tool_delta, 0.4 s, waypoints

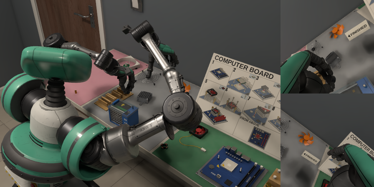R 55 622 1045, 0 100 -1, 70 1 71, 96, tips 15 -12 123, 21 106 124, 4 106 125, -13 107 122, -28 104 102. L -83 758 1102, 1 100 1, -60 1 -80, 11, tips 15 -33 124, 23 -60 125, 6 -58 125, -10 -43 56, -22 -42 51. Base. Camera 901, -2 58 82, 100 3 0

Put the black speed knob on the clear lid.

R500500500499500500500 L558539511499501514489t502480493i499509497m499510495r500500500l501501501 B500500500
